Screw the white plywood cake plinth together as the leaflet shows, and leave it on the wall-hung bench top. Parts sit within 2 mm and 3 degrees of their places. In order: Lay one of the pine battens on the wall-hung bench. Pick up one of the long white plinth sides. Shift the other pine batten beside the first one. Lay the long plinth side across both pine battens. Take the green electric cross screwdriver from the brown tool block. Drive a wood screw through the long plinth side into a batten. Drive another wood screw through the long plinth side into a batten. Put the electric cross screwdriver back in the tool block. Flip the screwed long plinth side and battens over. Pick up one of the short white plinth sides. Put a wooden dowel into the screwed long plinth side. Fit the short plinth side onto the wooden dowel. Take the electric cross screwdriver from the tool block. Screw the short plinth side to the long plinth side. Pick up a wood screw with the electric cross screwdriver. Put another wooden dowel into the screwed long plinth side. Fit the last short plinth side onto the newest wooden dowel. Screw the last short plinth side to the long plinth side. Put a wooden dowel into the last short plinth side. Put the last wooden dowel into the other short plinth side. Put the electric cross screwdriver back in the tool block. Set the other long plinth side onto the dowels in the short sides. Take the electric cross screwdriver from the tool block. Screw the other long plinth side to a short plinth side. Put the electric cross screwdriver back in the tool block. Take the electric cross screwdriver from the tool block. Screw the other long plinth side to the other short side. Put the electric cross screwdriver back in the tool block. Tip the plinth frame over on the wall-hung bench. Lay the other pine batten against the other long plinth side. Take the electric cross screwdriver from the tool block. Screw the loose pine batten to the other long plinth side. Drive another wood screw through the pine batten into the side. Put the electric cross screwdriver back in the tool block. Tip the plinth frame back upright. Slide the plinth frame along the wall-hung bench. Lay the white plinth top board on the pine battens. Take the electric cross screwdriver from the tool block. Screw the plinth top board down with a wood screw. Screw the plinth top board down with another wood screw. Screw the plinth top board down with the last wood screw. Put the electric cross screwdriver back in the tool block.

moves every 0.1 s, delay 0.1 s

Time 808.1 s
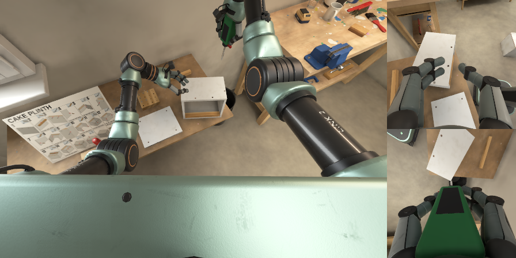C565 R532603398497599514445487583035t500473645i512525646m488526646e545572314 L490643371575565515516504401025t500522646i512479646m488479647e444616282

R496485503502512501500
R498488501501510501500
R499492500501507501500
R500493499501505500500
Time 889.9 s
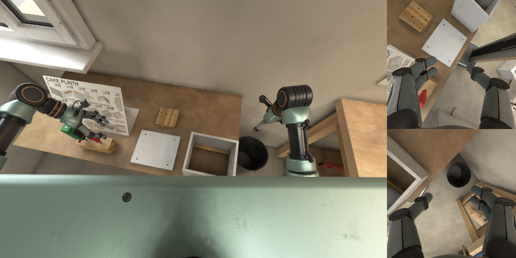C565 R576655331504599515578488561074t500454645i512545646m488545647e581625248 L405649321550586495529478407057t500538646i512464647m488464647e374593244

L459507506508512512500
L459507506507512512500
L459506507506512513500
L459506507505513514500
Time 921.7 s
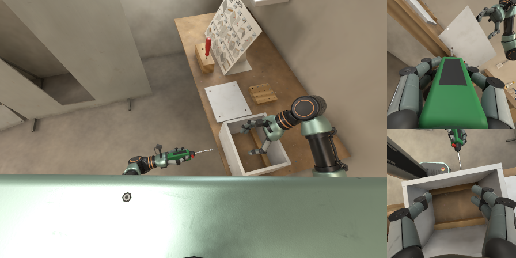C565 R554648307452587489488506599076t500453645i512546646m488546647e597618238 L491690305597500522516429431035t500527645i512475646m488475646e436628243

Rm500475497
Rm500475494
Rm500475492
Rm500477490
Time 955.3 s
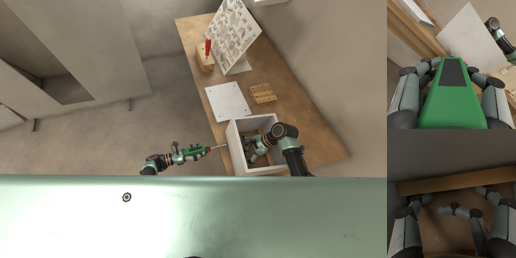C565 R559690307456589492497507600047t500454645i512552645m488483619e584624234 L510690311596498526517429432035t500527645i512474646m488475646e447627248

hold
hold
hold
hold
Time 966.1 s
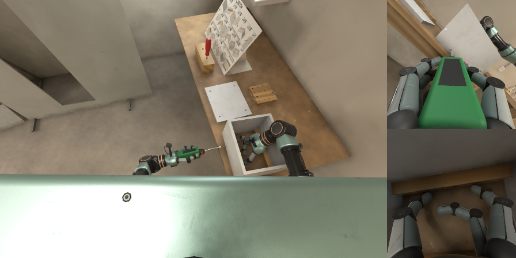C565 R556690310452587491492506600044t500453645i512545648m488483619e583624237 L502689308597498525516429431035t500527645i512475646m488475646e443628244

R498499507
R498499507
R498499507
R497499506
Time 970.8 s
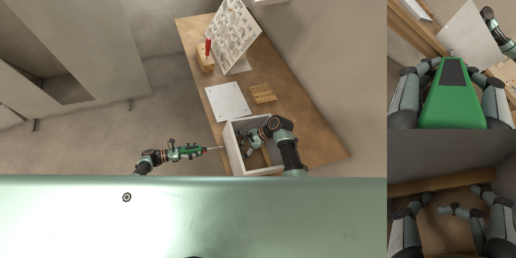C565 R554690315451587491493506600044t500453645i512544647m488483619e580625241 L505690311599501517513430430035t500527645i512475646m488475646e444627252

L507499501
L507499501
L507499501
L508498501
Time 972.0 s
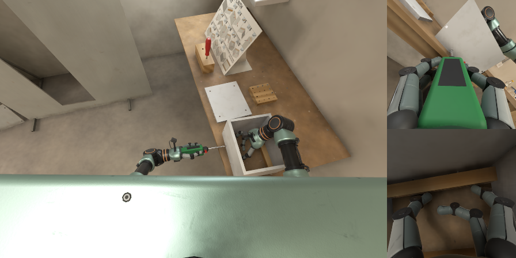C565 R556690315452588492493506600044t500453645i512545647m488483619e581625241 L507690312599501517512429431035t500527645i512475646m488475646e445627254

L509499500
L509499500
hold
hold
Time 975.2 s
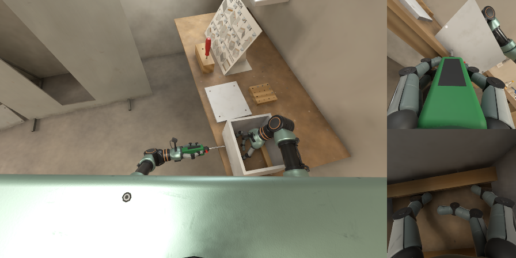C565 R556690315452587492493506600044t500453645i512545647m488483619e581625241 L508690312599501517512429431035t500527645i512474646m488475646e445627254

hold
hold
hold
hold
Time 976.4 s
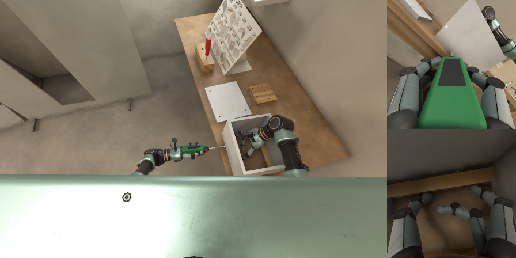C565 R555690315452587492493506600044t500453645i512545647m488483619e581625241 L508690312599501517512429431035t500527645i512474646m488475646e445627254

hold
L509499500
L511499501
L513498501
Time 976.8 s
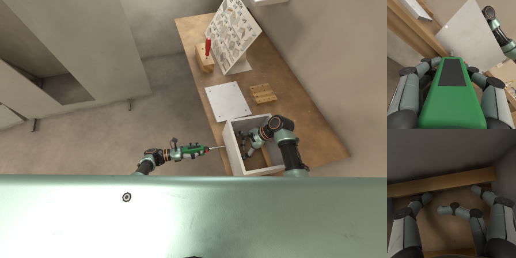C565 R556690315453588492493506600044t500453645i512545647m488483619e581625241 L508690312599501517512429431035t500527645i512475646m488475646e446627254

L514498501
L514498501
L514498501
L514498501
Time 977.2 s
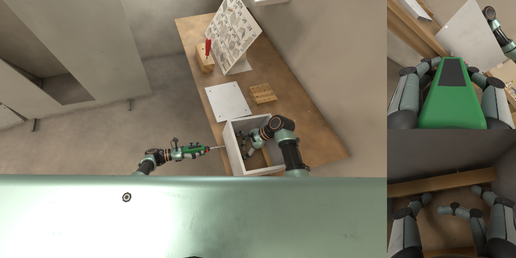C565 R556690315453588492494506600044t500453645i512545647m488483619e581625241 L509690312599500517512429431035t500527645i512474646m488475646e446627254

L515498501
L515498501
L515498501
L515498501
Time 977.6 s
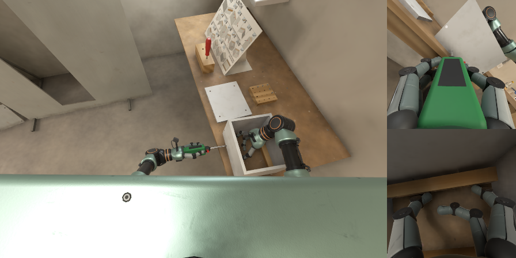C565 R557690315453588492494506600044t500453645i512545647m488483619e582625241 L510690312599500517512429431035t500527645i512474646m488475646e447627255

L515498501
L515498501
L515498501
L516498501
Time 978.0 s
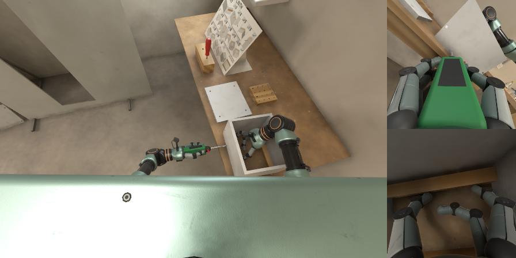C565 R557690315453588492494506600044t500453645i512545647m488483619e582625241 L510690312599500517512428431035t500527645i512474646m488475646e447627255

hold
hold
L515498501
L515498501
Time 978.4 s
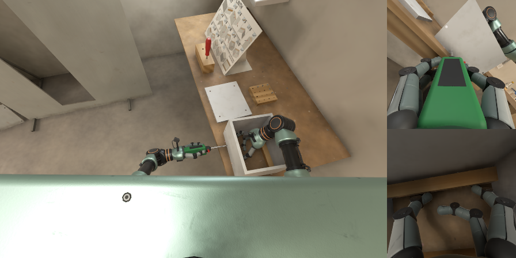C565 R557690315453588492494506600044t500453645i512546647m488483619e582625241 L511690312599500517512428431035t500527645i512474646m488475646e447626255

L516498501
hold
hold
L515498501
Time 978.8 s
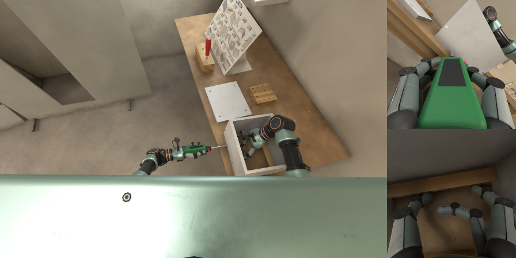C565 R557690315453588492494506600044t500454645i512546647m488483619e582625241 L511690312599500517512428431035t500527645i512474646m488475646e447626255

L516498501
hold
hold
hold
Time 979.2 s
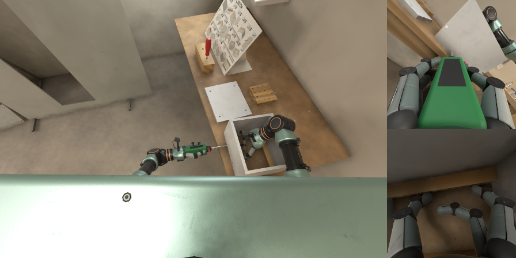C565 R557690315453588492494506600044t500454645i512546647m488483619e582625241 L511690312599500517512428431035t500527645i512474646m488475646e447626256

L515498501
hold
hold
L516498501
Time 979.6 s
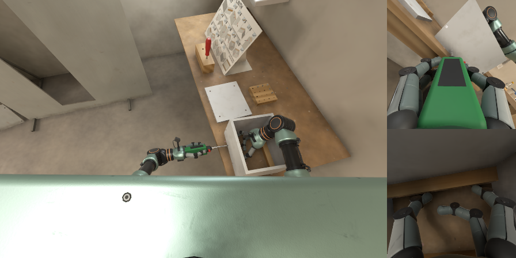C565 R557690315453588492494506600044t500454645i512546647m488483619e582625241 L512690313599500517512428431035t500527645i512474646m488475646e448626256

L517498501
L517498501
L517498501
L518498501
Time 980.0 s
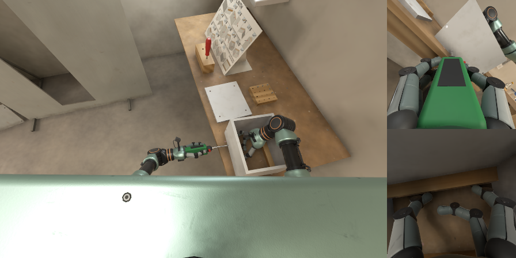C565 R557690315453588492494506600044t500454645i512546647m488483619e582625241 L512690313599500517512428432035t500527645i512474646m488475646e448626256

hold
R488500498 L518497501
hold
hold
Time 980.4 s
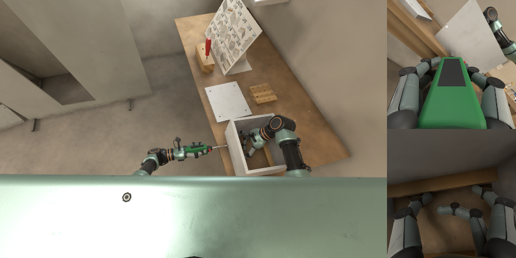C565 R557690315453588492495506600044t500454645i512546647m488483619e582625241 L512690313599500517512428432035t500527645i512474646m488475646e448626256

R489500498 L516498501
R491500498500498502500 L515498501
R493500498 L513498500
R494500498500499501500 L511497500
R496500499 L509498500
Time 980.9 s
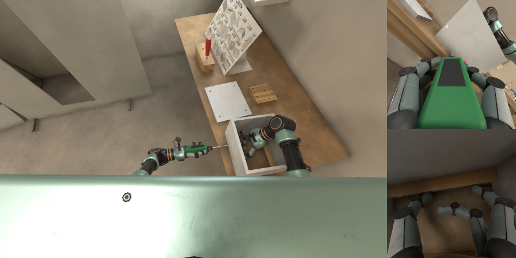C565 R558690315454588493495506600044t500454645i512546647m488483619e582625241 L512690313599500517512428432035t500527645i512474646m488475646e448626256

R498500499500499500500 L506498499
R499500499 L503498499
R500500499 L498498498
R502500499i500498500 L491499497
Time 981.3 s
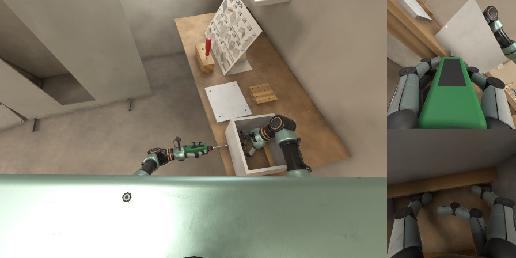C565 R558690315454589493495505600044t500453645i512545647m488483619e582625241 L512690313599501517512428431035t500527645i512474646m488475646e448626255

R504499499 L483499495
Ri500499500 L479499495
R501499500 L485499497
L494498499
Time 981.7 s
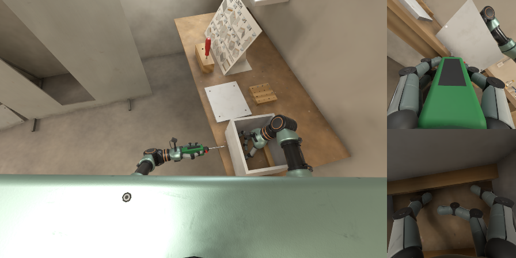C565 R558690315454588492494506600044t500453645i512544647m488483619e583624241 L506690311599501516513429430035t500527645i512474646m488475646e444627252

hold
R500499499
hold
hold
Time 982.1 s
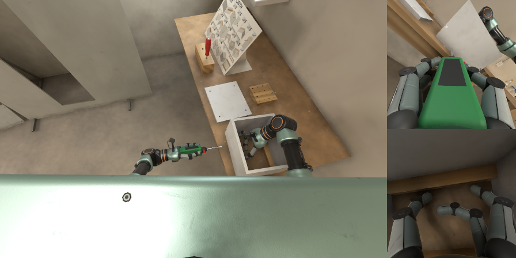C565 R559690315454588492494506600044t500453645i512544647m488483619e583624241 L505690311599501516512429430035t500527645i512474646m488475646e444627252

R500494499 L493499498
R500488499 L485499498499499500500
R500479499 L477494502498499503500
R500472499 L472486508499499507500
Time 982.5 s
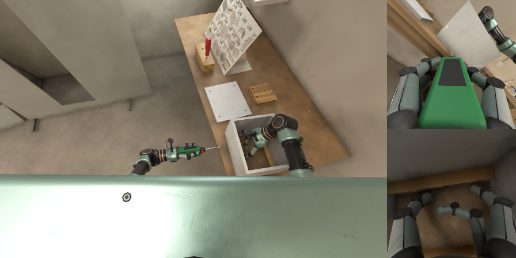C565 R559687315454588492494506600044t500453645i512544647m488483619e584624240 L501690311599502517513429431035t500527645i512474646m488475646e441628249

R500466499 L469479514501499512500
R499462498 L468474518501499515500
R499458499 L466471521502498517500
R500456499500500501500 L464469523502498518500
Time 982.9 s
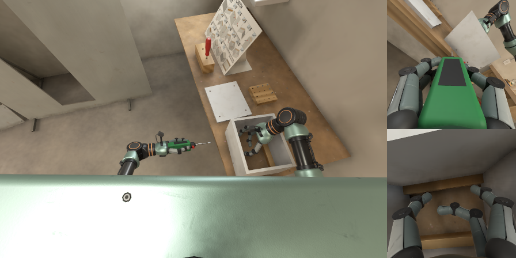C565 R559672315454589493494505600044t500453645i512544647m488483619e590622240 L488682318596520518527433431035t500527645i512474646m488475646e432628239

R500455500 L464469523502499519500
R499455500500500501500 L464469523502499519500
R496457504501501502500 L464469523502498518500
R491460509503501504500 L465469523502498518500
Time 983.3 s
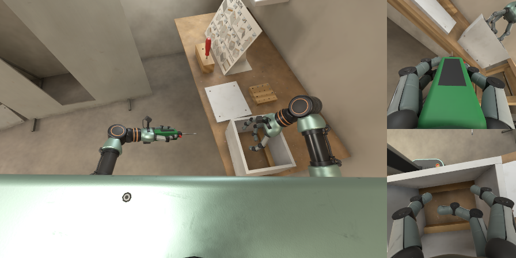C565 R559655315454588493495505600044t500453645i512544647m488483619e596619242 L474671327588543521544444430035t500527645i512474646m488475646e423626237

R486462515505502506500 L464469523502499519500
R483465520507503508500 L464469522502499519500
R481468522508503509500 L465470522502499519500
R480469522508502509500 L465470522501498519500
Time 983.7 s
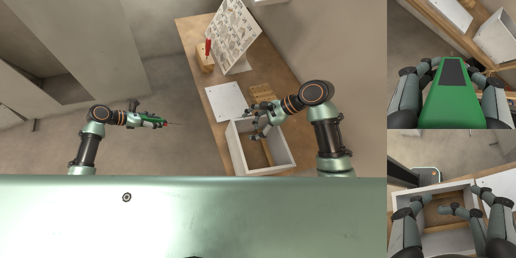C565 R552637323445584502498496600044t500453645i512544647m488483619e599617250 L456657338570567524561462430035t500527645i512474646m488475646e410622245

R480469522508502509500 L465470522501498518500
R481469522508503509500 L465470523502499518500
R480468522508503509500 L465469523502499519500
R480469522507502509500 L465471522502499519500
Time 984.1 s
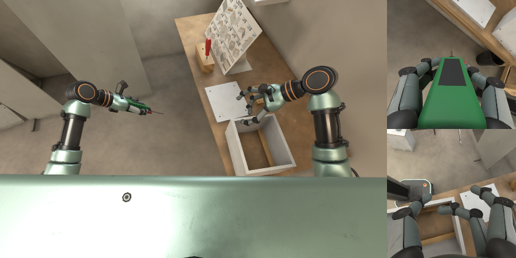C565 R545625332436576512502486599044t500453645i512544647m488483619e596617256 L442647347552581527569479431035t500527645i512474646m488475646e405618254

R480469523508501510500 L465470522502499520500
R481469523508501510500 L465470522501499520500
R482470521507502509500 L467471522501498519500
R483472519506502508500 L470473520502499517500
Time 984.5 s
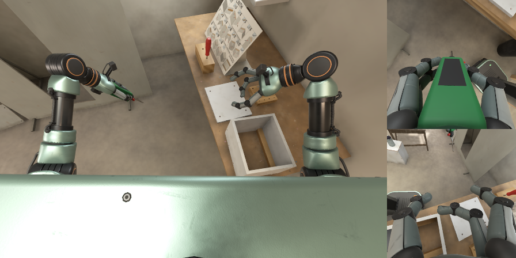C565 R536612342427565521507476597044t500453645i512544647m488483619e589618264 L426635357526592530573501432035t500527645i512474646m488475646e404614267

R484475517506501507500 L473476517502499515500
R487480514505500506500 L478481513501499513500
R491484510504500505500 L483485510501499510500
R495489506503501504500 L490489506500500507500
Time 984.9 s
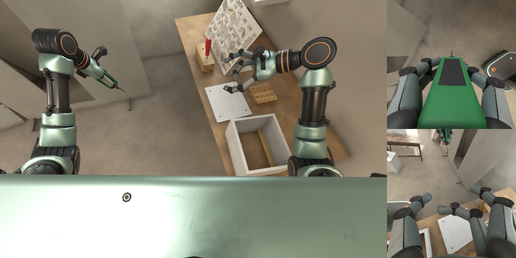C565 R529601351421555527511469594044t500453645i512544647m488483619e582617272 L413625365504595532572520434035t500527645i512475646m488475646e407610278

R497493503 L494492503500500504500
R499496501501500501500
hold
hold
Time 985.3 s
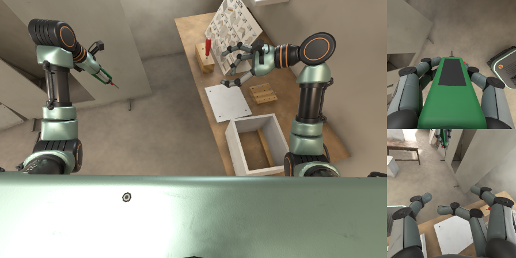C565 R527599353419552529513468594044t500453645i512544647m488483619e581617273 L411623367499595532571523434035t500527645i512475646m488475646e407609280

hold
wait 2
R502499498 L502497498
hold
hold
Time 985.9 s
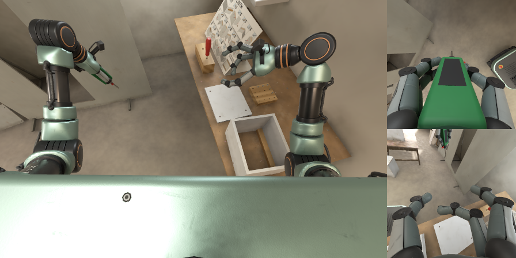C565 R528599353419552529513467594044t500453645i512544647m488483619e581617273 L411623367499595532571523434035t500527645i512475646m488475646e408609280

hold
B500500498
B501500492
B502501484
B504501474
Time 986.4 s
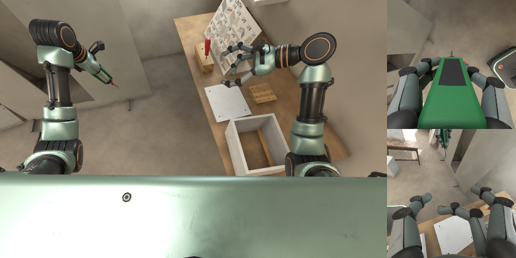C565 R528598353419552529513467594044t500453645i512544647m488483619e581617273 L411623367499595532571523434035t500527645i512475646m488475646e408609280

B505501465
B507502456
B508502447
R501499498 B508502441
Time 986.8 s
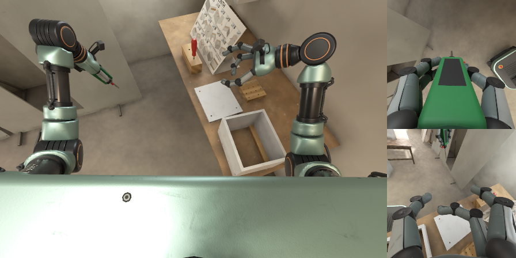C565 R528599353419552529513467594044t500453645i512544647m488483619e581617273 L411623367499595532571523434035t500527645i512475646m488475646e408609280

B509502434
B510503430
B511503423
B511503420
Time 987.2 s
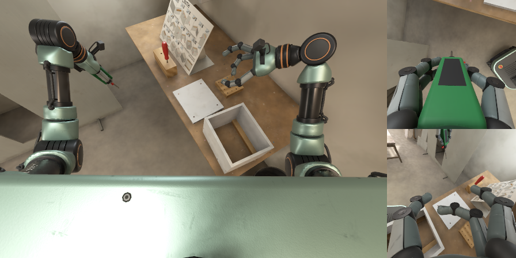C565 R528598353419552529513467594044t500453645i512544647m488483619e581617273 L411623367499595532571523434035t500527645i512475646m488475646e408609280

B512503419
B512503417
B512502416
B512502417
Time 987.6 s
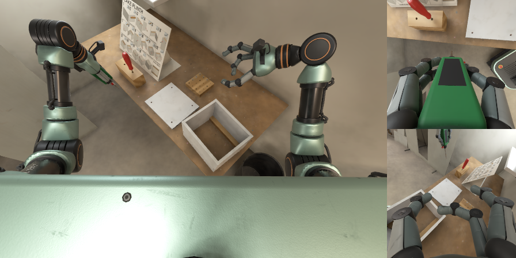C565 R528599353419552529513467594044t500453645i512544647m488483619e581617273 L411623367499595532571523434035t500527645i512475646m488475646e408609280

B512503422
B511503424
B510502428
B509502433
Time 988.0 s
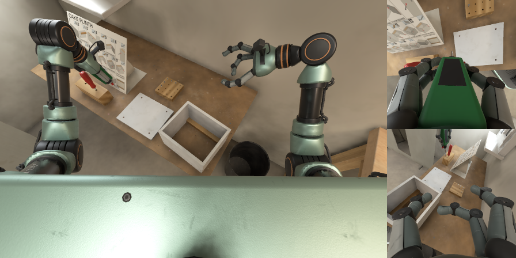C565 R528599352419552529513467594044t500453645i512544647m488483619e583617271 L411623367499595532571523434035t500527645i512475646m488475646e409609283

B509502438
B508502445
B507502453
B505502463
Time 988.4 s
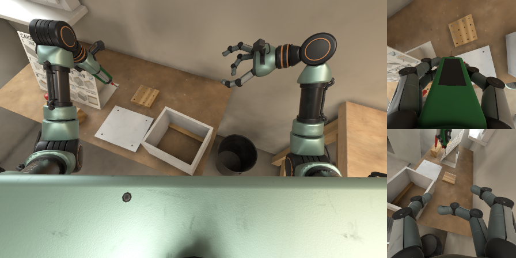C565 R527599352419552529513467594044t500453645i512544647m488483619e581617273 L411623367499595532571523434035t500527645i512475646m488475646e408609280

B504501471
B503501479
B501501489
hold
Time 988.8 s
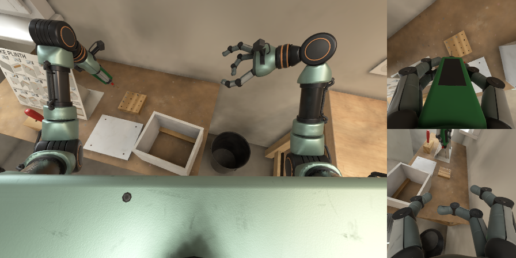C565 R527598352419552529513467594044t500453645i512544647m488483619e581617273 L411623367499595532571523434035t500527645i512475646m488475646e408609280

hold
hold
hold
hold
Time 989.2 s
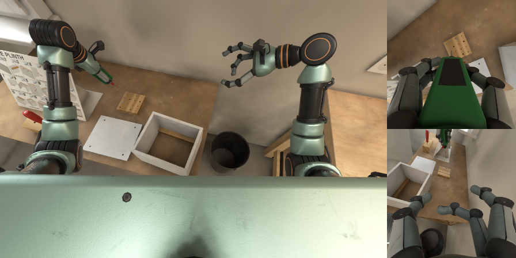C565 R528598353419552529513467594044t500453645i512544647m488483619e581617273 L411623367499595532571523434035t500527645i512475646m488475646e408609280

L498503502497500500500
L495509507494500500500
L492516512491500500500
L490520516489500500500
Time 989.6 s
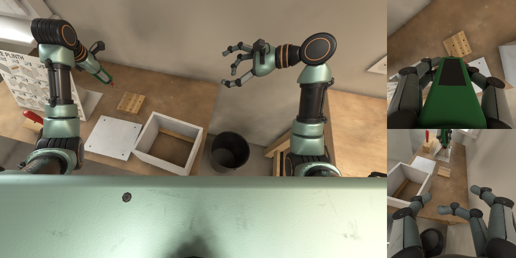C565 R527599353419552529513467594044t500453645i512544647m488483619e581617273 L410625369499596528571520433035t500527645i512475646m488475646e409608283

L488523518487499500500
L489523517487499501500
L490520514489500501500
L493515511492500500500
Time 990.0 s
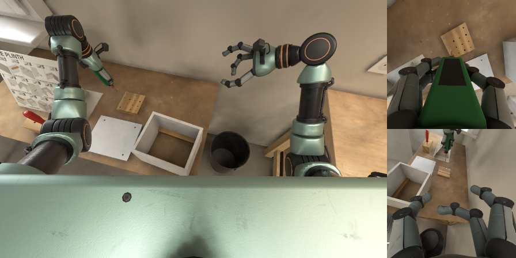C565 R527599352419552529513467594044t500453645i512544647m488483619e581617273 L404637376499600508572506431035t500527645i512474646m488475646e416599297

L494509508494500500500
L497505504496500501500
L499501501
hold
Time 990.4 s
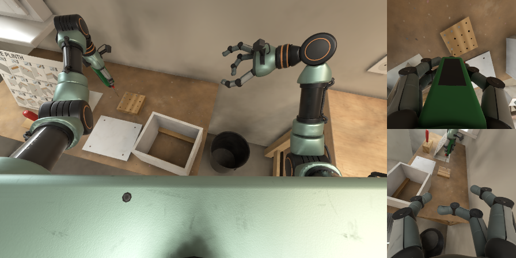C565 R527599352419552529513467594044t500453645i512544647m488483619e581617273 L402642380499600499572500430035t500527645i512474646m488475646e417593302

hold
hold
hold
L500502498
L500506498
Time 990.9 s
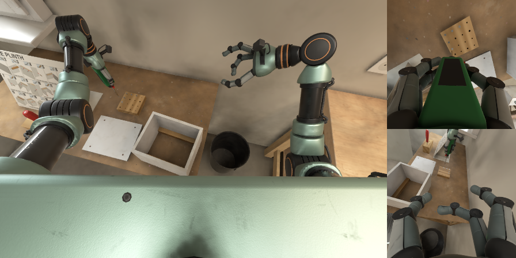C565 R528599352419552529513467594044t500453645i512544647m488483619e581617273 L402642380499600499572500430035t500527645i512474646m488475646e418593302

L501510498
L501512497
L501511497
L501509497
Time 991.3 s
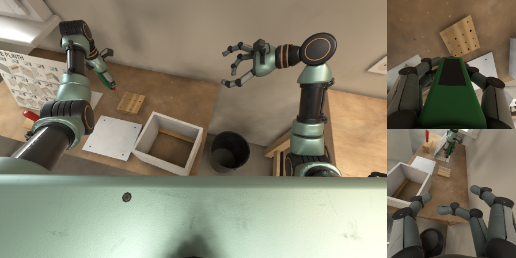C565 R528599352419552529513467594044t500453645i512544647m488483619e581617273 L402647379499600499572500430035t500527645i512474646m488475646e418594301

L501506498
L500504499m500535484
hold
hold
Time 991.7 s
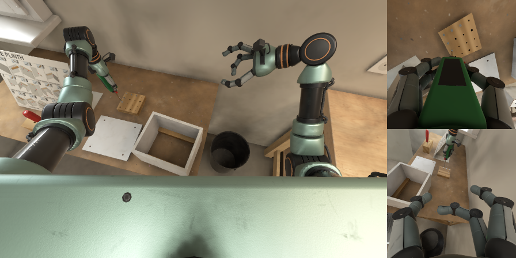C565 R527599352419552529513467594044t500453645i512544647m488483619e581617273 L402651379499600499572500430035t500527645i512475646m488475646e418595301

L501497498
hold
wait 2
L501498499
L501499499
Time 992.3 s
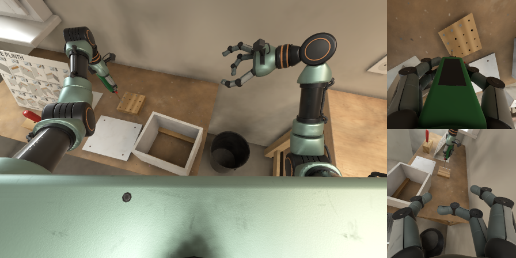C565 R527599352419552529513467594044t500453645i512544647m488483619e581617273 L402651379499600499572500430035t500527645i512475646m488475646e418595301

L501500499
L500500498500499500500
L500500498500492500500
L500500498500485500500
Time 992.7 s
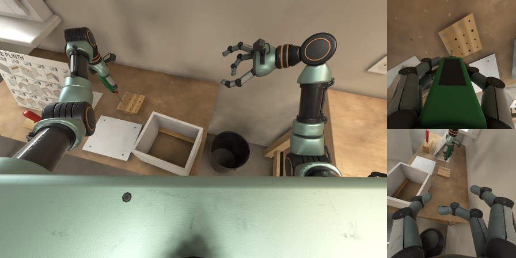C565 R527599352419552529513467594044t500453645i512544647m488483619e581617273 L402652379499600499573500432035t500527645i512474646m488475646e418595301

L500500499500481500500
L500500499500480500500
L499500499500481500500
L499500498500481500500
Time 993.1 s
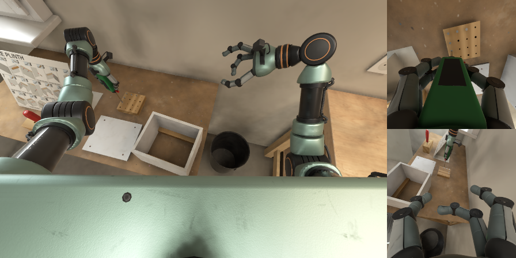C565 R527599353419552529513467594044t500453645i512544647m488483619e581617273 L402652380499600499589501454035t500527645i512474646m488475646e418595302

L499500498500481500500
L500500498500481500500
L500499498500481500500
L500499498500481500500
